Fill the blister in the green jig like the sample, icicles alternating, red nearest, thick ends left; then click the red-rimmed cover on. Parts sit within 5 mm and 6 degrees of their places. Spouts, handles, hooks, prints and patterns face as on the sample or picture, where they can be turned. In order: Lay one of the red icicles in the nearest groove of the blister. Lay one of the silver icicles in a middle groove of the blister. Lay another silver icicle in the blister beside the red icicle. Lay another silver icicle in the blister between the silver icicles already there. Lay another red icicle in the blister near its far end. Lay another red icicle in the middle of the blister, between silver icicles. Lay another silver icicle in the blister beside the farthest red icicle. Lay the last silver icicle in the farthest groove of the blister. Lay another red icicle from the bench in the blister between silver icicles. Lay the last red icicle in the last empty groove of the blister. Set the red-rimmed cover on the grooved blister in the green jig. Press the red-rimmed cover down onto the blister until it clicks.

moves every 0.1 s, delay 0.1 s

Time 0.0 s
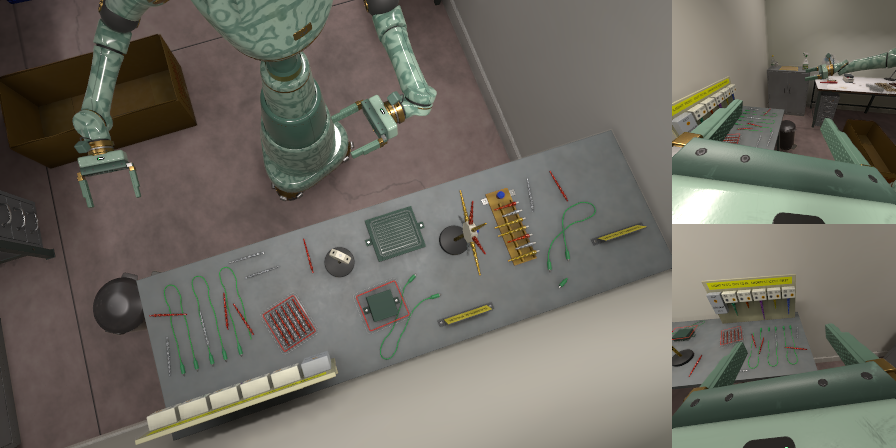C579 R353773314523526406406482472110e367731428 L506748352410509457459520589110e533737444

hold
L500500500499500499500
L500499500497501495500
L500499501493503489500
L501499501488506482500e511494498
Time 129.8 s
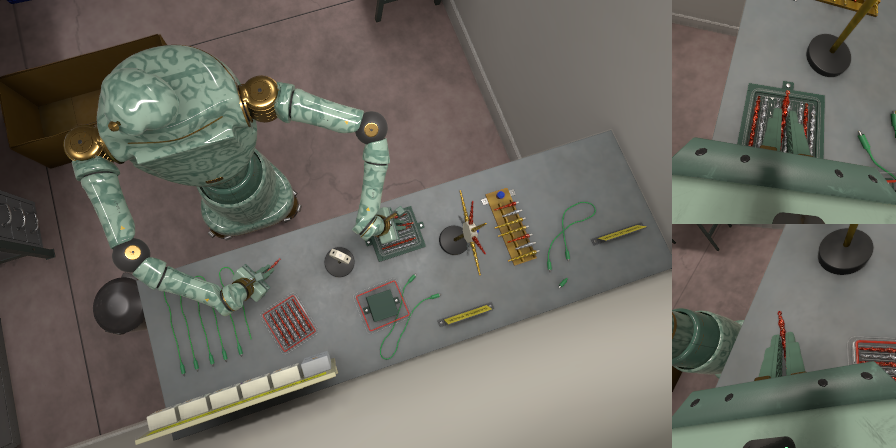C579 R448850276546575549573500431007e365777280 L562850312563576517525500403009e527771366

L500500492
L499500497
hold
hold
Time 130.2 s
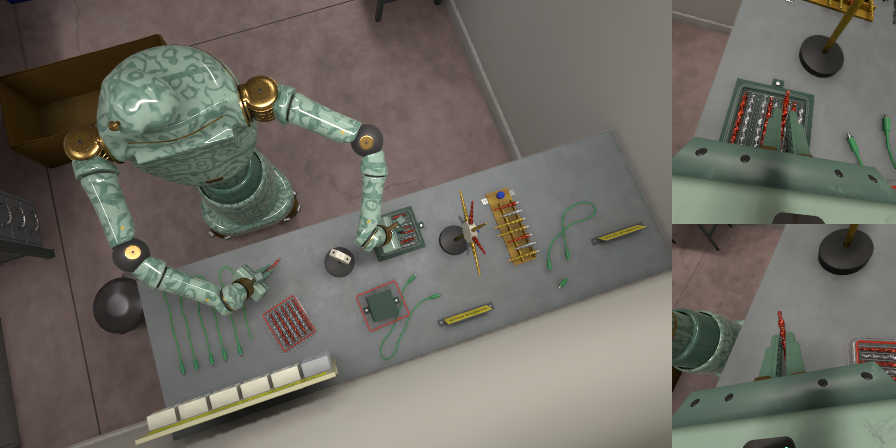C579 R448850276546575549573500431007e365777280 L563850307564574519529500404009e525773360

hold
hold
L501503501
L502508501
L502515501
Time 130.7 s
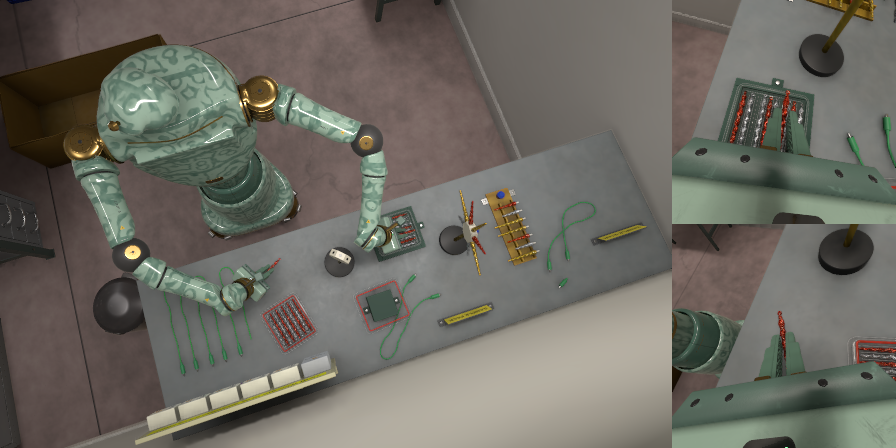C579 R448850276546575549573500431007e365777280 L563852307564574519529500404009e525773359

L502519501
L502518502
L502515502
L501509501
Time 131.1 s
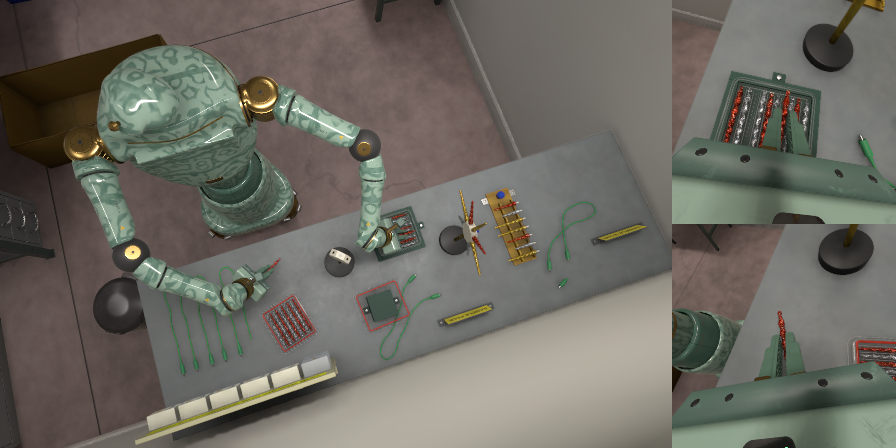C579 R448850276546575549573500431007e365777280 L564858308564574519529500404009e524777358

L500505500
hold
L500500500500500500507
L500499501
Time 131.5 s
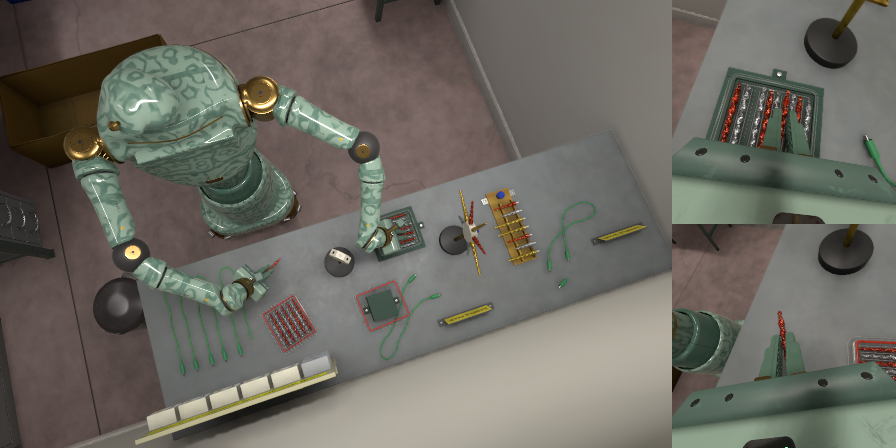C579 R448850276546575549573500431007e365777280 L565861308564574519529500404016e523778357

hold
hold
R499500500
R495499500500501500500 L500497500
R489499499500504500500 L499494501
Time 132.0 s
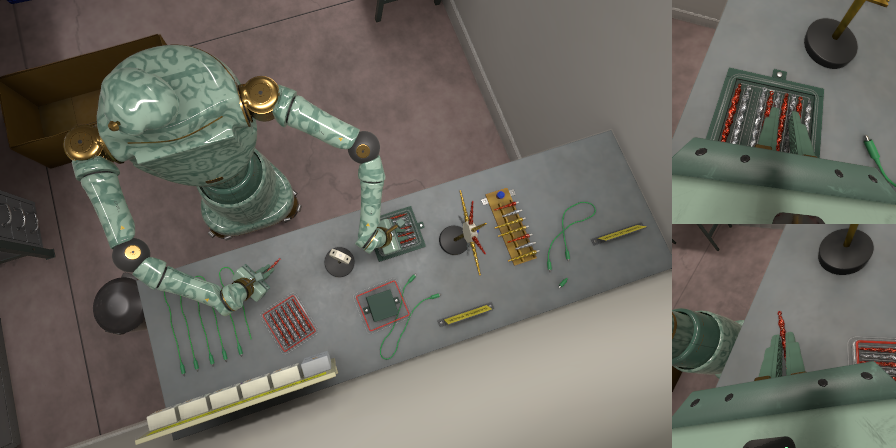C579 R447850276546575549573500431007e365777279 L565860308564574519529500404016e523778357

R478498497500508499500 L498489502
R468498497500511499500 L495485503
R460497496501514499500 L489482508
R456497496501515499500e446483491 L482481515500500500513e507485517
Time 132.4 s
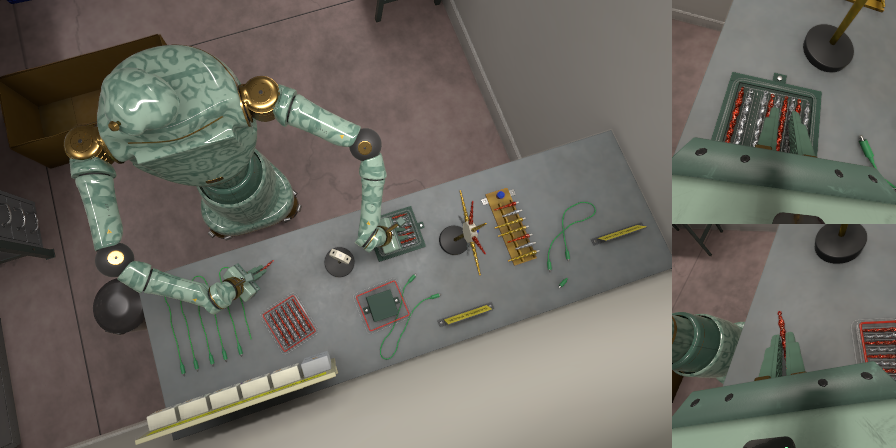C579 R437849275552574542563500423007e348773275 L563856308564574519529500404016e525775360

R453496496501516499500 L474482522
R452496496501517499500 L467484526500499501500
R452497496501517499500 L463488529
R453497495500516499500 L462492531500500501500
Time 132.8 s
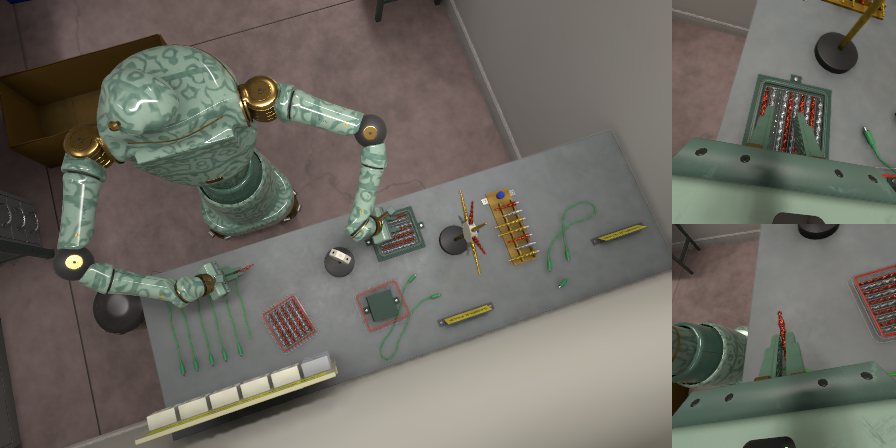C579 R418848273562573529543500410007e325766275 L552849318563575519529499404029e529770370

R458498496500514500500 L461496532500500501500
R464498497501512500500 L461499532
R475499498501509500500 L461500532
R484499498500506500500 L461500532500499501500
